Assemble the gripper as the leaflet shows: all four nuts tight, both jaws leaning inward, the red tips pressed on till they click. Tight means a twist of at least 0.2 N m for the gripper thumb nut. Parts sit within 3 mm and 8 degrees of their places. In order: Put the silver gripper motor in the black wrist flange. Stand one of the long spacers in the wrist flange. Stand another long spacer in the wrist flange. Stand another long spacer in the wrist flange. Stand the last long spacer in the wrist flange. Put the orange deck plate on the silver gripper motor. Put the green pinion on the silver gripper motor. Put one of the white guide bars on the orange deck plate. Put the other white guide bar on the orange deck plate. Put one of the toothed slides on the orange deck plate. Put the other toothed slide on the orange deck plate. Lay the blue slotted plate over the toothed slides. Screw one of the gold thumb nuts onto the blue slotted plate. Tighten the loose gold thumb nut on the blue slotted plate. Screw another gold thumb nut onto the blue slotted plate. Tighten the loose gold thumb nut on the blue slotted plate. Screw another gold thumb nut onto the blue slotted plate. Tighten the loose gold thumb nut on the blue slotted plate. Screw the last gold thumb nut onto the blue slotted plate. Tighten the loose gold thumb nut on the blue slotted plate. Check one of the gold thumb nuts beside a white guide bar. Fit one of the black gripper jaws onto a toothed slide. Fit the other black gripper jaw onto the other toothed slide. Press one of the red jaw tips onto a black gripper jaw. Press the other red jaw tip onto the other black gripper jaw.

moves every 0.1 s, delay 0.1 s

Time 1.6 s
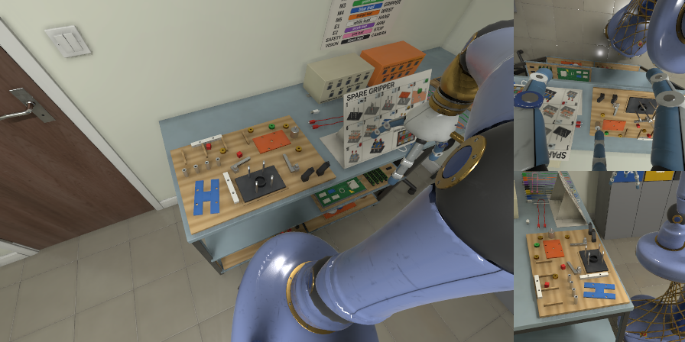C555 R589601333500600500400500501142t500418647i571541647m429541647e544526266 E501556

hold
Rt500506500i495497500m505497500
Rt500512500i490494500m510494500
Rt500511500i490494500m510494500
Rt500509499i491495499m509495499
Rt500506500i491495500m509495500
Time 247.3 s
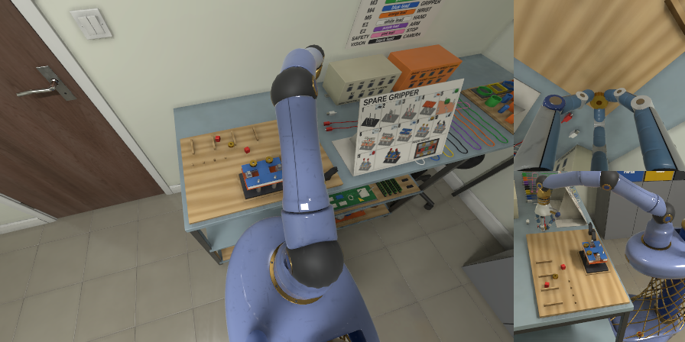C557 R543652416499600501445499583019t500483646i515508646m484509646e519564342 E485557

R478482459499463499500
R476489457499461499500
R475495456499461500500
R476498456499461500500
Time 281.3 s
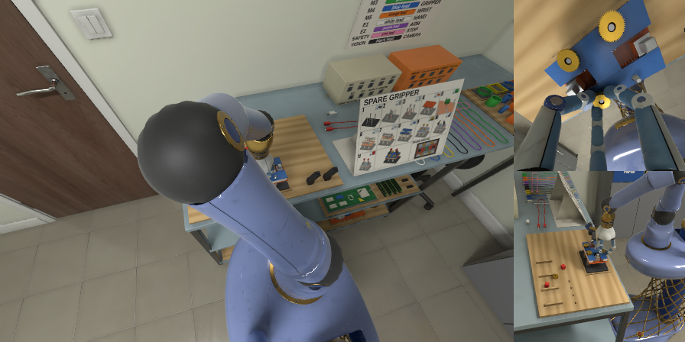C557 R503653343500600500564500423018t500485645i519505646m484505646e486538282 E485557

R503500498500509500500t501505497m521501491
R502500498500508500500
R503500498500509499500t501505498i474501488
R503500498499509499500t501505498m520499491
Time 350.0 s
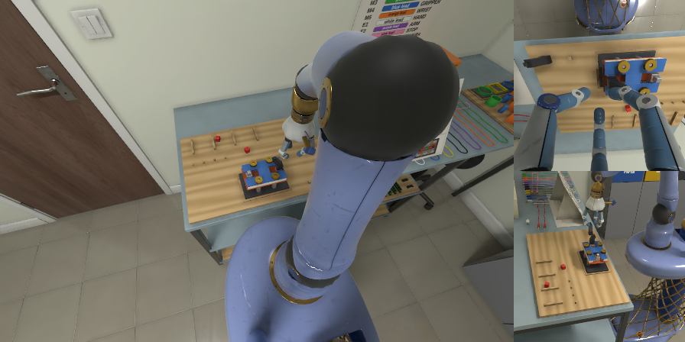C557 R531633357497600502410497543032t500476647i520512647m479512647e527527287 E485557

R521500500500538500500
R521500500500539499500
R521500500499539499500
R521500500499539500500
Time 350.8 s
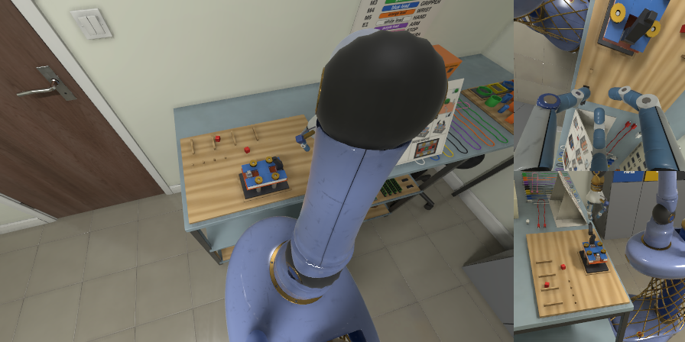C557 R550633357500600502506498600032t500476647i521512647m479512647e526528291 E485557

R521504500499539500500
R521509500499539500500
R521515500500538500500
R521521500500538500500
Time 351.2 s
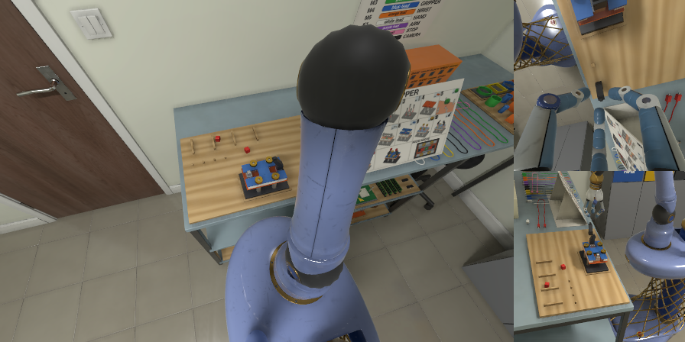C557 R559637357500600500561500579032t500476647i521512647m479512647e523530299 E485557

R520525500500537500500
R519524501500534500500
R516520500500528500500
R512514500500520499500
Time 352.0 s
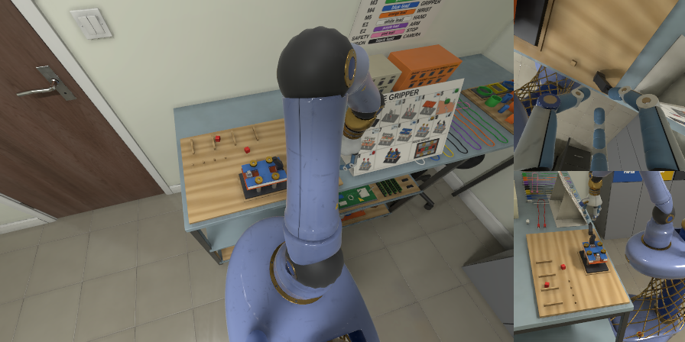C557 R569649357500600499596500527032t500476647i521512647m479512647e520538315 E485557

hold
R500499500500500500500
hold
R500500500
R500505500t500496500i504502500m497502500
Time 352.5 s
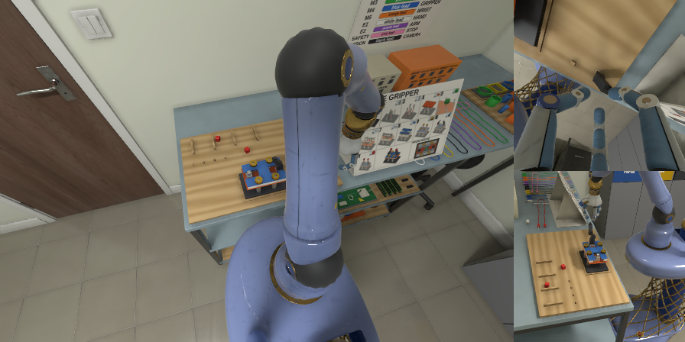C557 R569649357500600499596500527032t500476647i521512647m479512647e519538315 E485557

R500512500
R500519500i503501500
R500523500
R500524500501500499500
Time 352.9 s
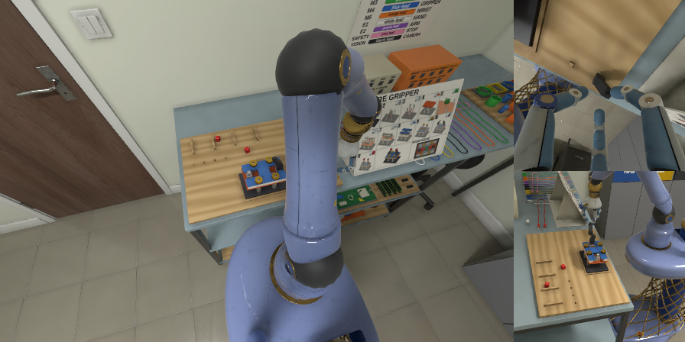C557 R569655357500600499596500527039t500472647i524514647m477514647e520541320 E485557

R500525500
R500523500
R500521500
R500517500
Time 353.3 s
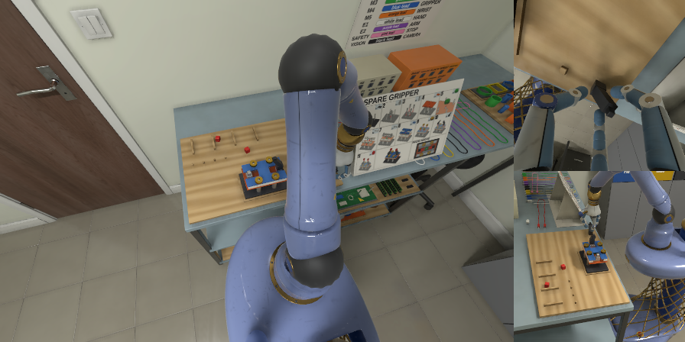C557 R569666357501600500596499527039t500472647i524514647m476514647e522545326 E485557

R500511500
R500505500
hold
hold
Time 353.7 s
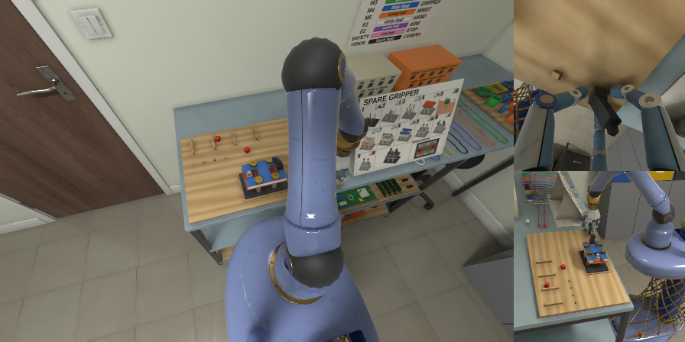C557 R569670357501600500596499527039t500472647i524514647m476514647e523547328 E485557

hold
Rt500505500i496498500m504497500
hold
Rt500505500i496498500m504498500
Rt500505500i496498500m505498500
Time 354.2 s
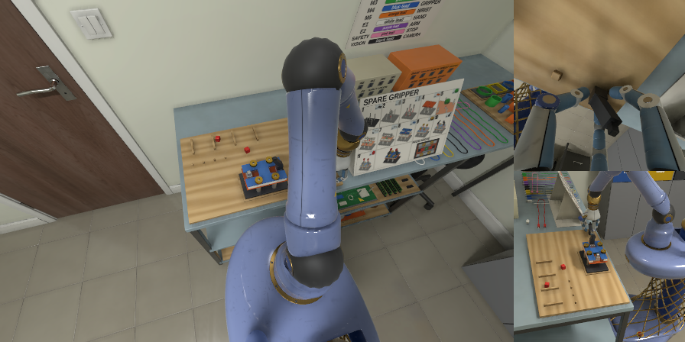C557 R569670357501600500596499527031t500476647i521512647m479512647e523547328 E485557

Rt500505500i496498500m504498500
Rt500505500i496497500m504497500
Rt500501500i498499500m501499500
Rt500506497i493496496m507496496
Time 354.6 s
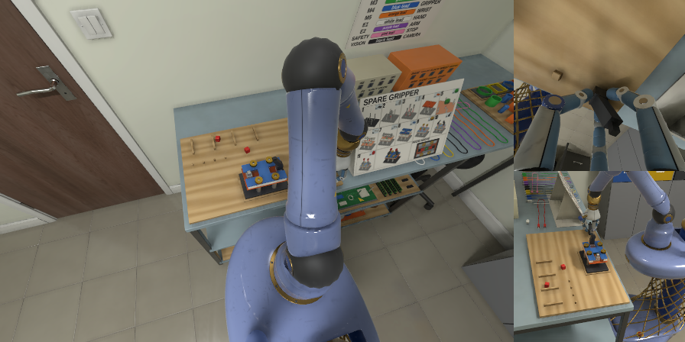C557 R569670357501600500596499527024t500481647i518510647m483510647e523547328 E485557

Rt500511494i486492492m515492492
Rt500515492i481489488m519489488
R500498500i482490490m519490489
R501495500t500513494
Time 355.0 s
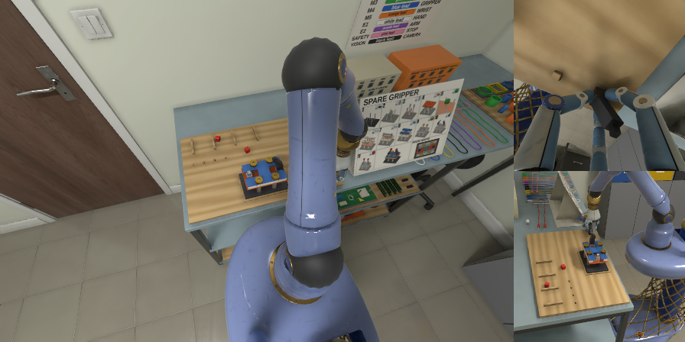C557 R569670357501600500596499527020t500483645i517509645m484508646e523546328 E485557

R500489500i482491491
R499481500m518491490
R495474499
R487470498e485486477
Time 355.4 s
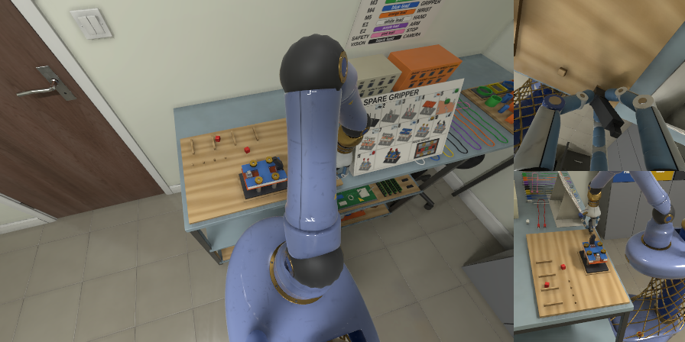C557 R568662357501600500596499527020t500483645i517509646m484509646e521542322 E485557

R477467497
R466467497500500499500
R457467496
R448466495
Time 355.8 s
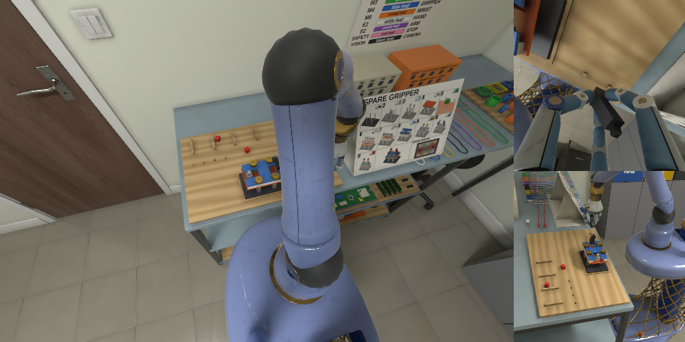C557 R555648356502600501596498527020t500483645i517509646m484509646e514534305 E485557

R444466494499500499500e491484449
R443467494i481492490m519491490
R441471493500500499500
R442478493500500499500e503495470
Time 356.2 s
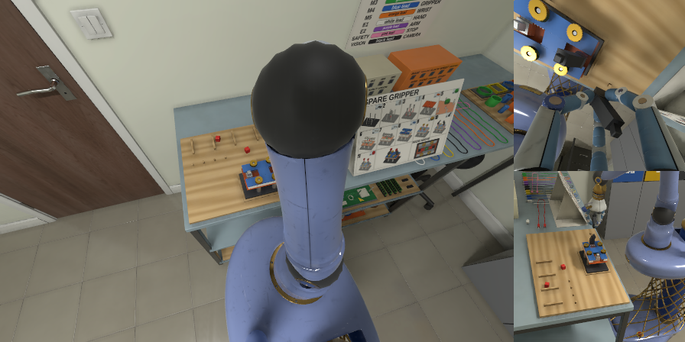C557 R530633354504600502596496527019t500483645i516509646m484509646e514528284 E485557

R442488493499500499500e492499482
R443500494499501499500e481504491
R448511495500500499500
R456520495
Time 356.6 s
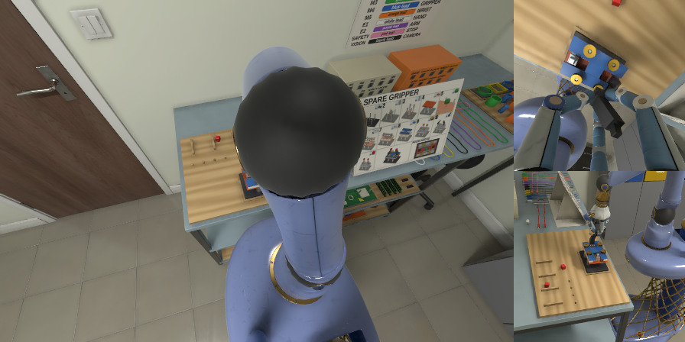C557 R506632351507600502596493526019t500484645i516509646m484509646e506529279 E485557

R467523497500500500500
R478521498
R486517499
R494510499i481492490m520492489
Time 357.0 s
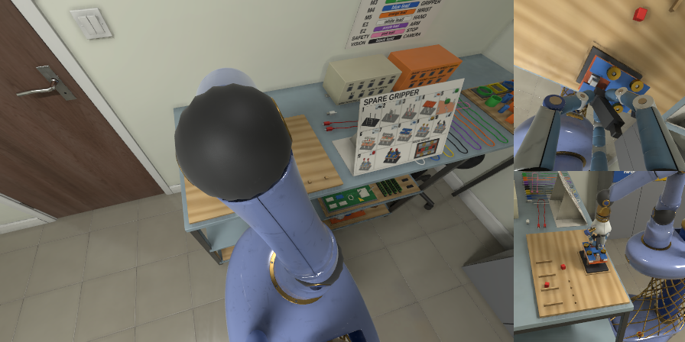C557 R496642350507600502596492526019t500484645i516509646m484509646e496533281 E485557

R499505500
R500502500
R500501500
hold
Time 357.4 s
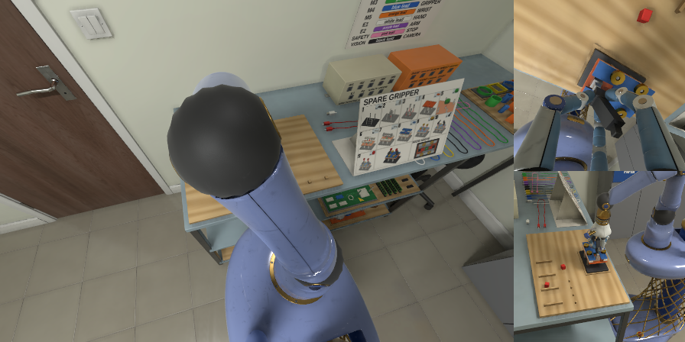C557 R495643350507600502596493526019t500484645i516509646m484509646e495534282 E485557

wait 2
R499502499500500501500
R498504499499500502500
R498506500
R499507500
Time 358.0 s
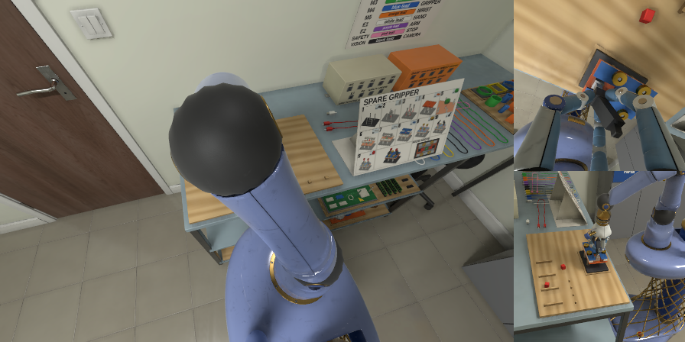C557 R494645349505600501596495526019t500484645i516509646m484509646e494534283 E485557

R500506500
R500506500
R500507500t500511495i480493490
R500508500
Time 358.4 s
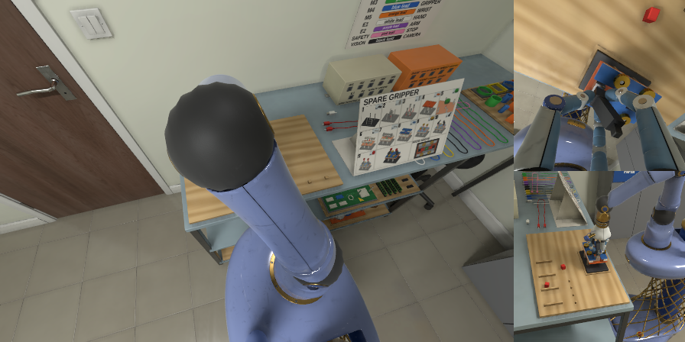C557 R494648349505600501596495526019t500484645i516509646m484509646e493535284 E485557

R500507500
R500505500
hold
hold
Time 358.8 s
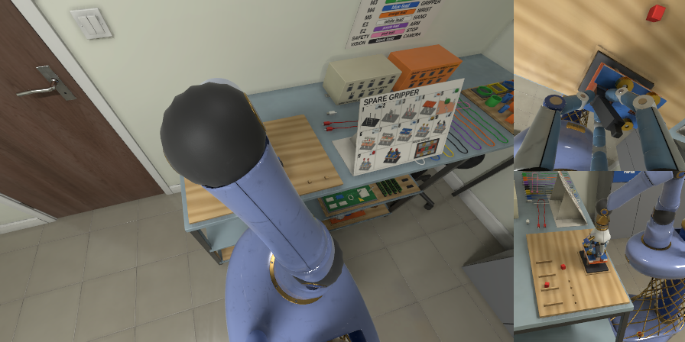C557 R494650349505600501596495526019t500484645i516510646m484509646e492536286 E485557

R500500500
hold
Rt500508496i485494492m516494492
Rt500503499i495498498m506498498
Rt500499500i501500500m499500500
Rt500499500i501500500m499500500
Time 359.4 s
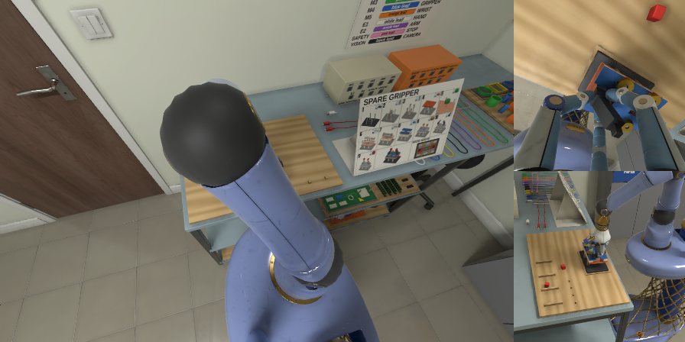C557 R494651349505600501596495526021t500483646i517510646m483510646e492536286 E485557

Rt500498500i501501500m499500500
Rt500498500i501501500m499501500
Rt500498500m498501500
hold
Rt500499500
Rt500498500i501500500
Rt500497501
R500497500
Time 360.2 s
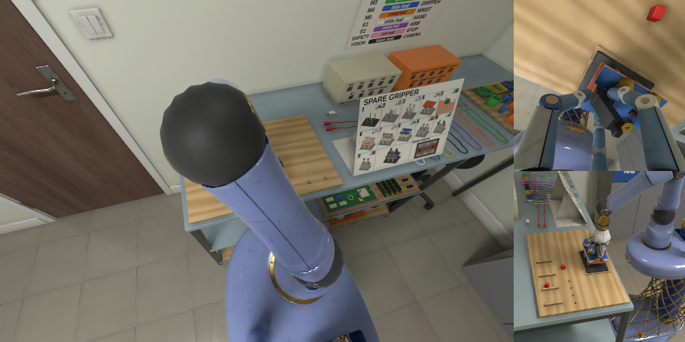C557 R494650349505600501596495526029t500478646i520511647m480511647e492536286 E485557

R500492500
R500485500t500499500
R500478500
R500472500
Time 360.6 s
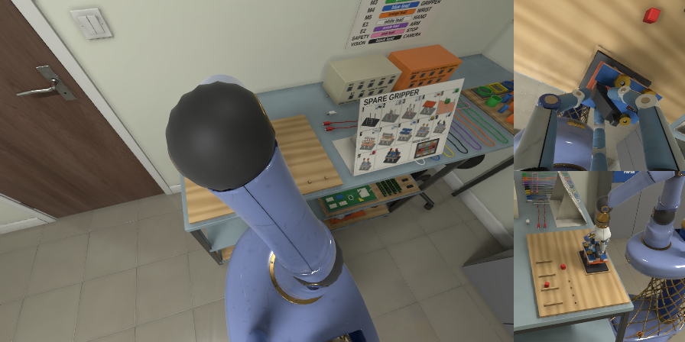C557 R494644349505600501596495526030t500477647i520511647m480511647e495534282 E485557

R500468501
R500471503500499500500
R500477507500498500500
R499488516499497500500
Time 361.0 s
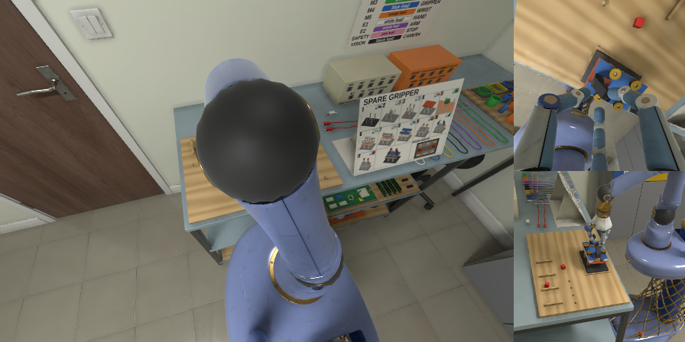C557 R494632351504600502596495528030t500476647i520511647m480511647e503530279 E485557

R498499526499495500500
R497510539500492501500
R497519547500490502500
R497525553500490502500
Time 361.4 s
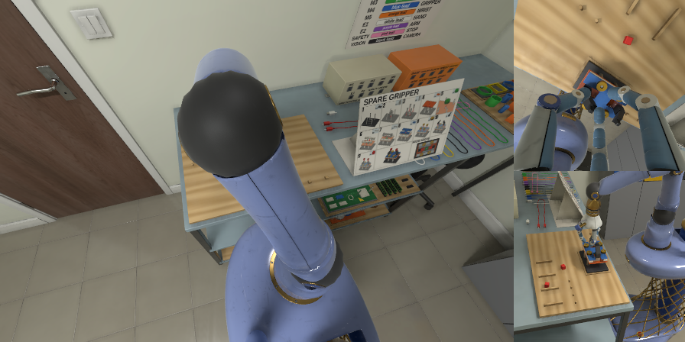C557 R493635366503600501592497538030t500476647i520511647m480511647e492537293 E485557

R497527553500490502500
R497528546500490502500e486530545
R498527536501492502500
R498527525501495502500
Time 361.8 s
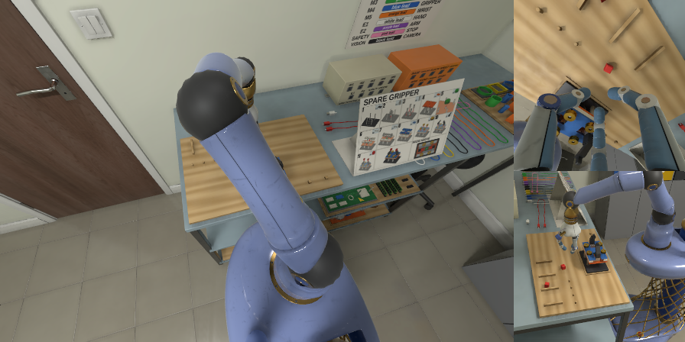C557 R492648386501600499586499551030t500476647i520511647m480511647e486551313 E485557

R499527516501497501500
R499524508
R500519502
R500513500
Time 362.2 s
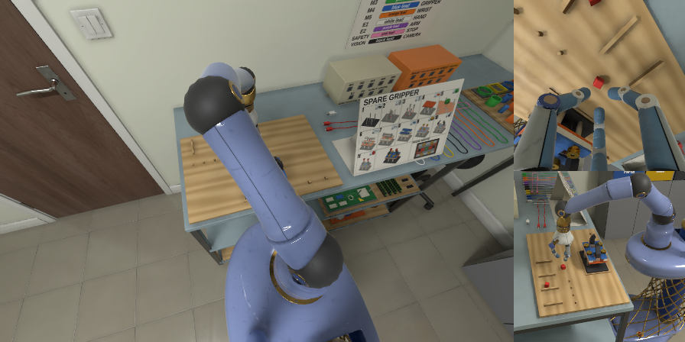C557 R491658390501600499585500553030t500476647i520511647m480511647e484557319 E485557

R500508500
R500503500
R500501500
hold
